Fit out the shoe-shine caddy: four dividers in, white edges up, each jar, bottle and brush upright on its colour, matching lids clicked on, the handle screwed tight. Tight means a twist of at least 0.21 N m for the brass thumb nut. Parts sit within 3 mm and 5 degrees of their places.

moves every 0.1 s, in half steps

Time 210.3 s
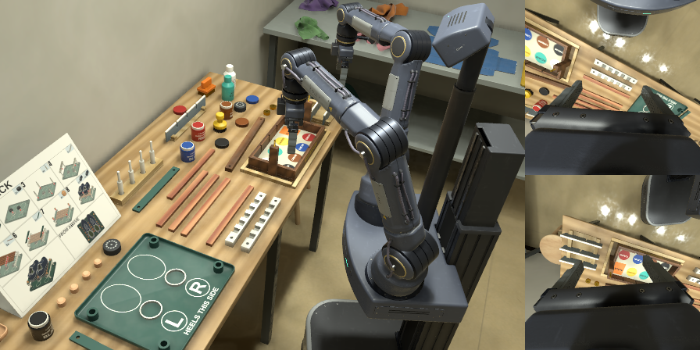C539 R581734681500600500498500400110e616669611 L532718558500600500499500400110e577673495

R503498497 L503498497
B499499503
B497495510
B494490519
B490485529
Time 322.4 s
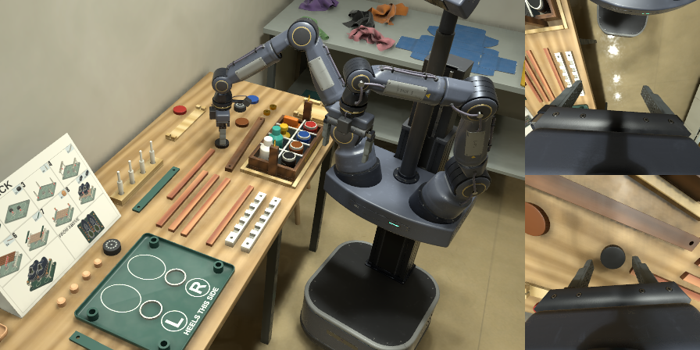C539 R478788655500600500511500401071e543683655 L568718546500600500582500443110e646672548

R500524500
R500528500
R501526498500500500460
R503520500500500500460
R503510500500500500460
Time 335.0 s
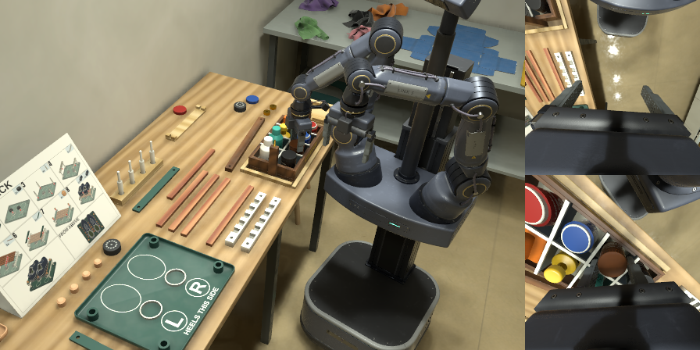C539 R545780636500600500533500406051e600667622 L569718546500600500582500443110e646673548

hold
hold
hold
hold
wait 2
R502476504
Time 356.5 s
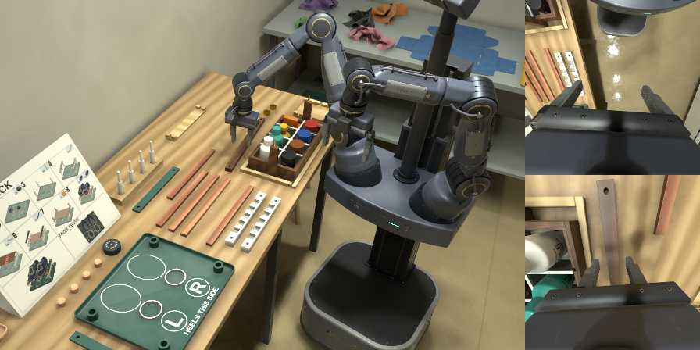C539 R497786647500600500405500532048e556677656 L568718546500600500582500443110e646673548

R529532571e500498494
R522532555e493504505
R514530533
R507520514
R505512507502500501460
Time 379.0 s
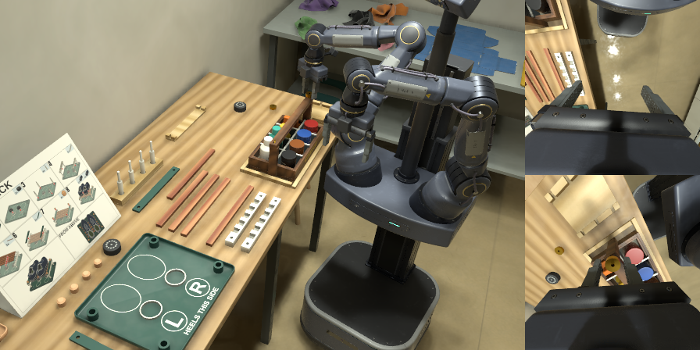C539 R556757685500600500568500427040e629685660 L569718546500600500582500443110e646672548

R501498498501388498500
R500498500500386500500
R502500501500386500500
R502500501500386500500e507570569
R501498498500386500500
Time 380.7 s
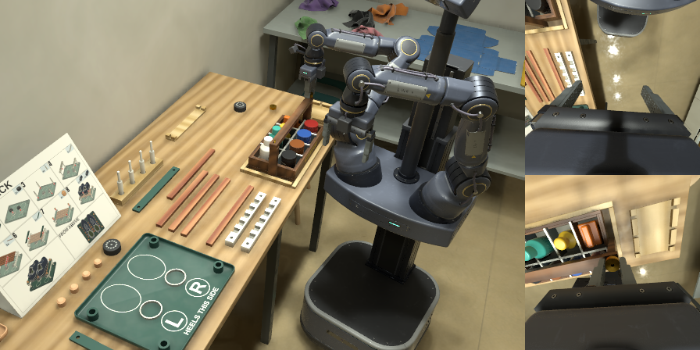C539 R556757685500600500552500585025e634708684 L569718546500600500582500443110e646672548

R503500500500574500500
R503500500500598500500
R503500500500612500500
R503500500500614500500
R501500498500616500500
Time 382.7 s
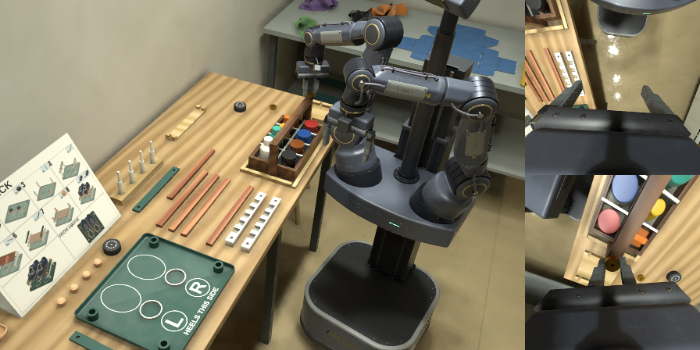C539 R556757685500600500400500496025e597666626 L569718546500600500582500443110e646672548

R502500501501614498500
R502500501500614500500
R502500501500612500500
R502500501500608500515
R503500500500586500500
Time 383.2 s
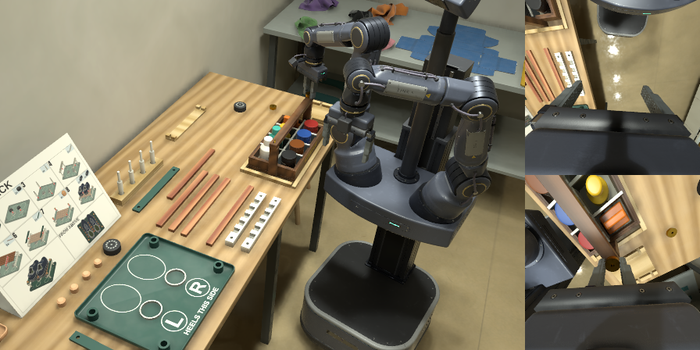C539 R556757685500600500448500585025e587666621 L569718546500600500582500443110e646672548

R503500500500552500500
R503500500500508500500
R502500501500468500500e504500501
R502498501500428500500
R503498500500400500500
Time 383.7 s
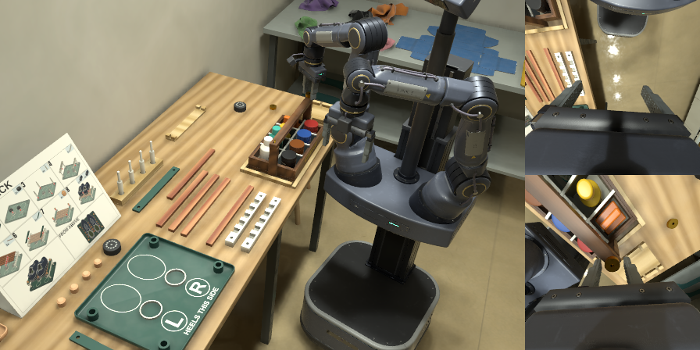C539 R556757685500600500444500583040e587666621 L568718546500600500582500443110e645672548

R503498500500388500500
R503500500500386500500
R502500501500386500500
R502498501500388500500
R503498500500388500500e537504524
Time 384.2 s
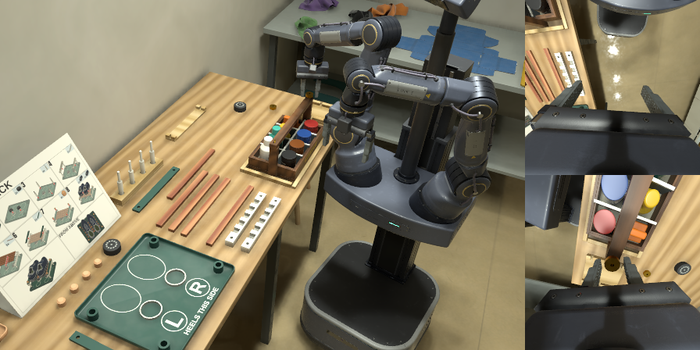C539 R556757685500600500400500491040e598667627 L568718546500600500582500443110e645672548

R503498500500390500500
R503500500500388500500
R502500501500386500500
R502498501501386498500
R502498501501388498500
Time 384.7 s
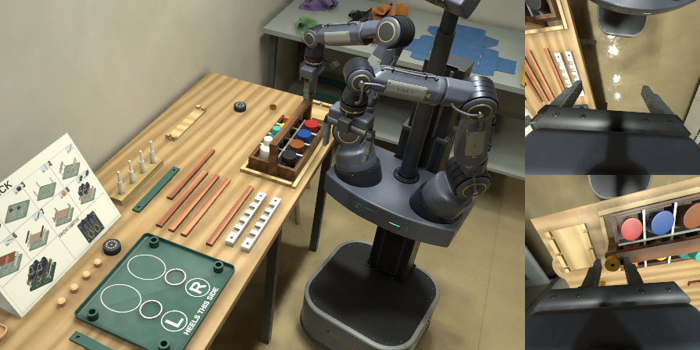C539 R556757685500600500459500409040e611670637 L569718546500600500582500443110e646672548

R503498500500386500500
R501500498500390500500
R500500500500386500500
R502498501500390500500
R503498500500386500500
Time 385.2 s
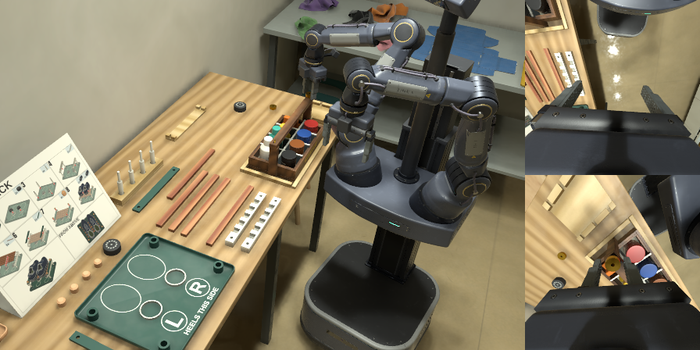C539 R556757685500600500560500420040e625679652 L569718546500600500582500443110e646672548

R501498498501386498500
R500500500501390498500
R500500500500388500500
R503498500500386500500
R503498500500390500500
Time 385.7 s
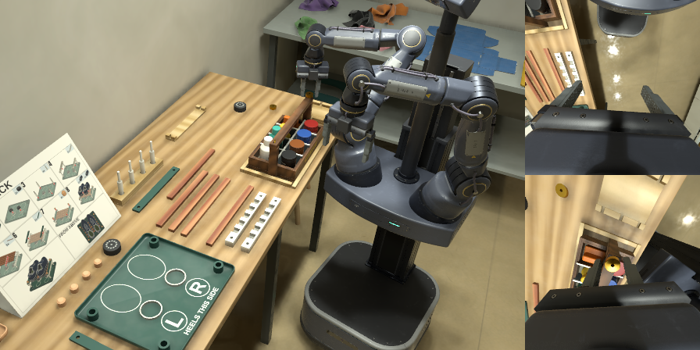C539 R556757685500600500599500514040e633694671 L569718546500600500582500443110e646672548

R501500498500388500500
R500500500500390500460
R500500500500414500500
R501498498500444500500
R501498498501472498500
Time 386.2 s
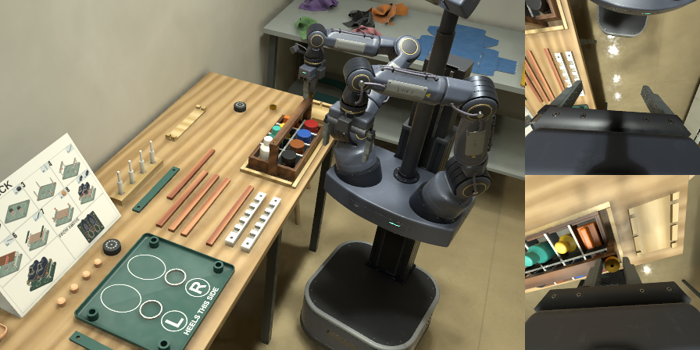C539 R556757685500600500555500584029e634709685 L569718546500600500582500443110e646672548

R501500498500490500500
hold
R503500500
hold
hold
R503500500500520500500
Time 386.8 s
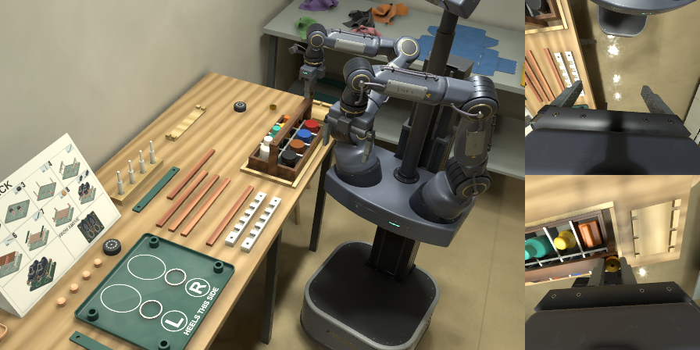C539 R556757685500600500552500585026e634709685 L569718546500600500582500443110e646672548

R503500500500542500500
R503500500500572500500
R503500500500600500500
R501500498500614500500
R501500498500616500500
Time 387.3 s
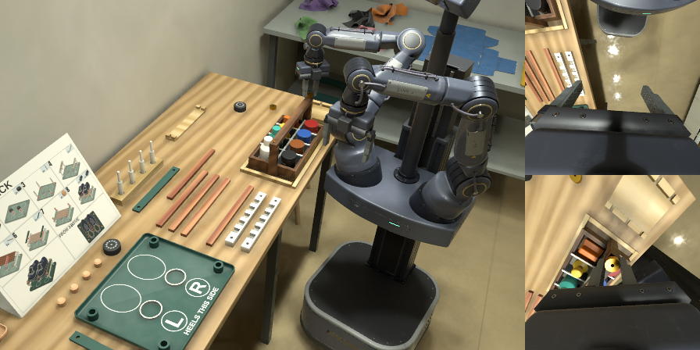C539 R556757685500600500598501520026e634697674 L569718546500600500582500443110e646672548

R501500498500614500500
R501500498500612500500
R501500498500612500500
R500500500500614500500
R500500500500614500500
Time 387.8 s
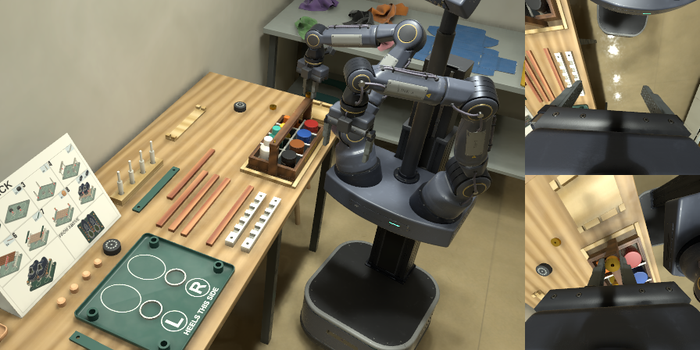C539 R556757685500600500564500423026e627681655 L569718546500600500582500443110e646672548

R500500500500612500500
R500500500500610500500
R500500500500614500500
R500500500500614500500
R500500500500612500500
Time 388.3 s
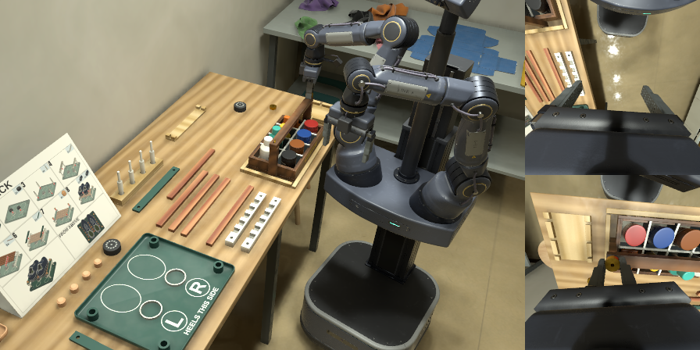C539 R556757685500600500464500407025e613671639 L569718546500600500582500443110e646672548

R500500500500614500500
R500500500500610500500
R500500500500612500500
R502500501500614500500
R502500501500614500500
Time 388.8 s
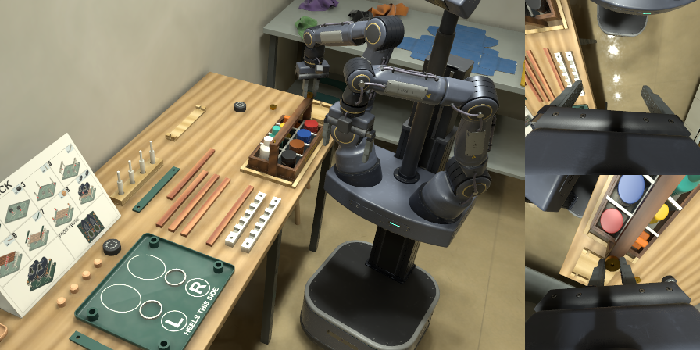C539 R556757685500600500401500487025e599667628 L569718546500600500582500443110e646672548

R500500500500610500500
R500500500500612500500
R500500500502612501500
R500500500502612501500
R500500500500606500515
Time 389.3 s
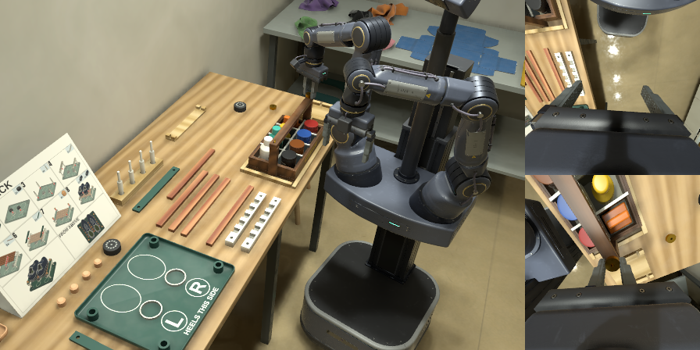C539 R556757685500600500440500580025e589666622 L569718546500600500582500443110e646672548

R500500500500584500500
R500500500502552501500
R503500500500508500500
R503498500500468500500e504500501
R503498500500428500500
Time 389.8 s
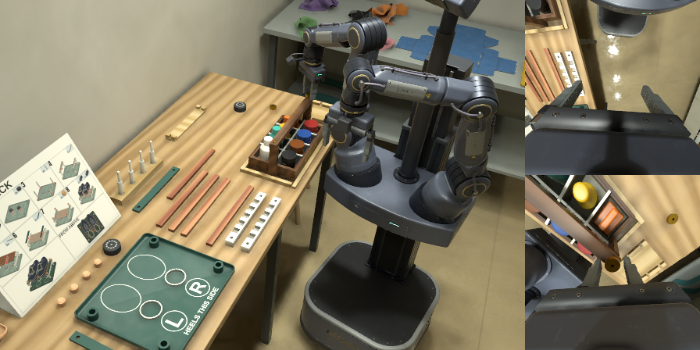C539 R556757685500600500452500588040e586666620 L568718546500600500582500443110e646672548

R503498500500400500500
R503498500500388500500
R503498503500386500500
R502500501500386500500
R502500501500388500500
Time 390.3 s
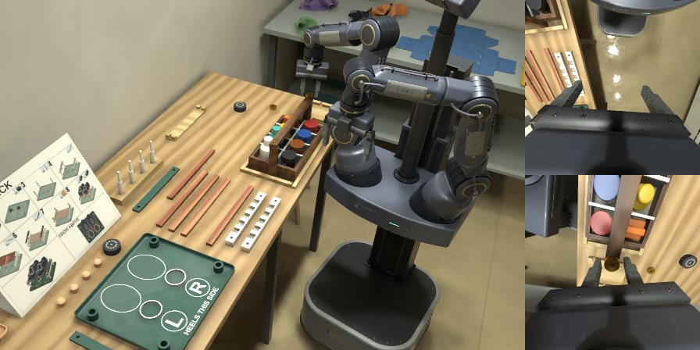C539 R556757685500600500400500502040e595666625 L568718546500600500582500443110e645672548

R503498500500388500500e539504525
R503498500500388500500
R503500500500386500500
R503500500501386498500
R503498500501386498500
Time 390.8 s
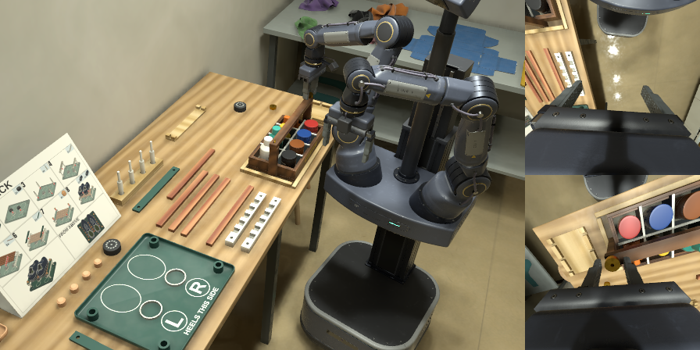C539 R556757685500600500450500413040e608669634 L569718546500600500582500443110e646672548

R502498501500386500500
R502498501498390499500
R500498500500388500500
R500500500500390500500
R503500500501388498500
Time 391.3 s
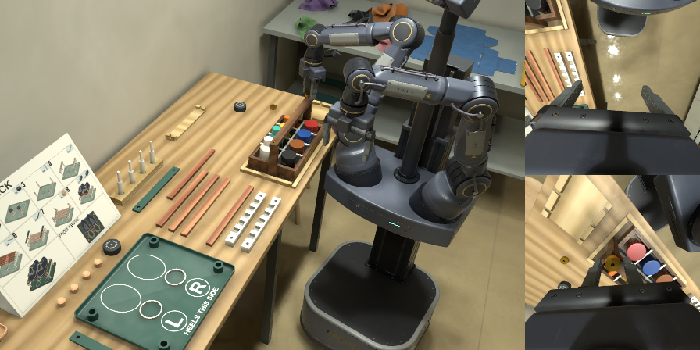C539 R556757685500600499551500414040e622676649 L569718546500600500582500443110e646672548

R503498500501388498500
R501498498500388500500
R500500500500388500500
R500500500500388500500
R501498498500386500500
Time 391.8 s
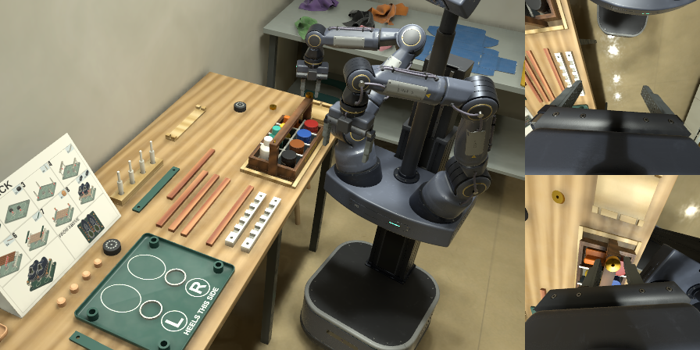C539 R556757685500600500600500505040e632691668 L569718546500600500582500443110e646672548

R503498500500390500500
R503500500500390500500
R500500500500392500460
R500500500500414500500
R501500498500442500500
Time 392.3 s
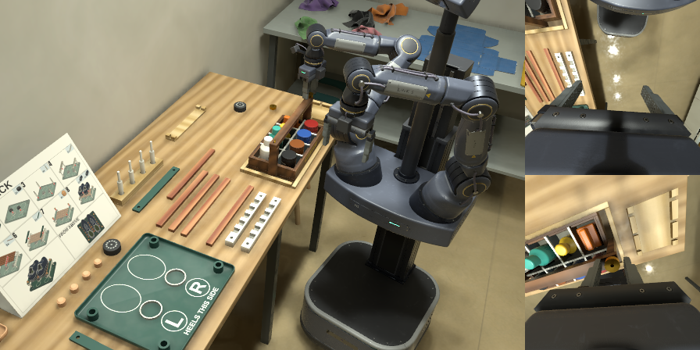C539 R556757685500600499558501582040e634707683 L569718546500600500582500443110e646672548

R501498498501472498500
hold
hold
hold
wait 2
R503498500500520500500
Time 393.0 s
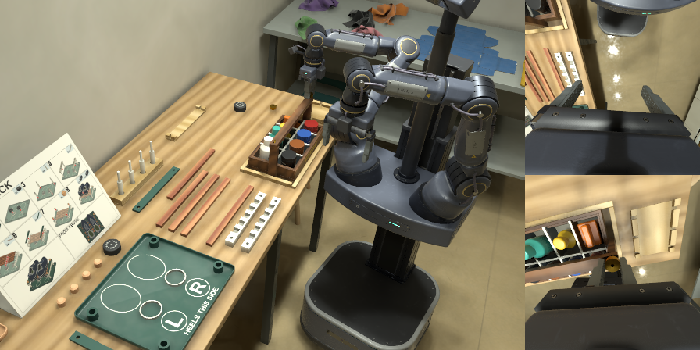C539 R556757685501600500551500586027e633709685 L569718546500600500582500443110e646672548

R503500500500544500500
R503500500500572500500
R501500498502598501500
R501498498502612501500
R501498498500612500500
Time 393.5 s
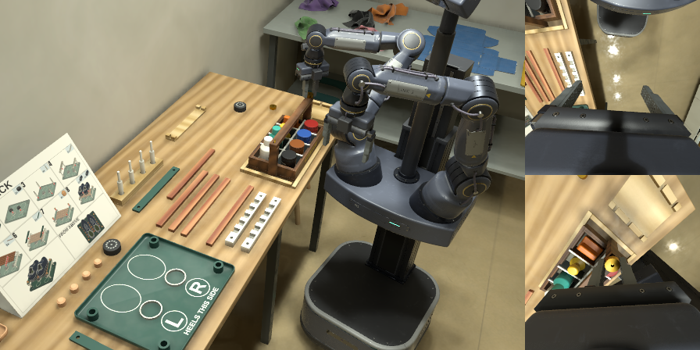C539 R556757685500600500595500530026e634697674 L569718546500600500582500443110e646672548

R501498498500614500500
R501498498500616500500
R500498500500612500500
R500498500500612500500
R500498500500612500500
